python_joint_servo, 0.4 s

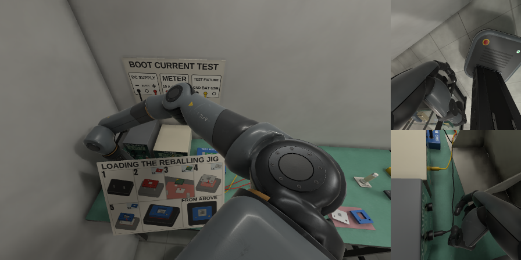R joints 83 29 -103 57 -77 76 39, 592 -92 853, 48 -13 -87, -87 -13 -47, 11, tips 17 27 108, 26 66 109, 6 44 75, -13 40 67. L joints -40 36 -20 125 40 -100 81, 102 226 724, -66 -65 -39, 0 -52 85, 29, tips 17 -15 108, 27 -77 109, 6 -44 75, -13 -40 67. Torso joints 689. Base. Head -43 45. Camera 110 -55 1447, 52 -49 -70, -68 -73 0
right.servo_j([1.451, 0.507, -1.795, 0.987, -1.345, 1.321, 0.685])
right.gripper.move(0.011)
right.move_thumb(0.017, 0.027, 0.108)
right.move_index(0.026, 0.066, 0.109)
right.move_middle(0.006, 0.044, 0.075)
right.move_ring(-0.013, 0.040, 0.067)
left.servo_j([-0.690, 0.622, -0.343, 2.174, 0.703, -1.737, 1.406])
left.gripper.move(0.029)
left.move_thumb(0.017, -0.015, 0.108)
left.move_index(0.027, -0.077, 0.109)
left.move_middle(0.006, -0.044, 0.075)
left.move_ring(-0.013, -0.040, 0.067)
torso.move(0.689)
base.move(0.000, 0.000, 0.000)
head.move(-0.749, 0.777)

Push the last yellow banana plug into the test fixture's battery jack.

right.servo_j([1.447, 0.584, -1.753, 1.041, -1.284, 1.354, 0.644])
right.move_middle(0.006, 0.044, 0.074)
left.servo_j([-0.689, 0.621, -0.344, 2.174, 0.701, -1.737, 1.407])
left.move_thumb(0.017, -0.015, 0.109)
head.move(-0.747, 0.777)
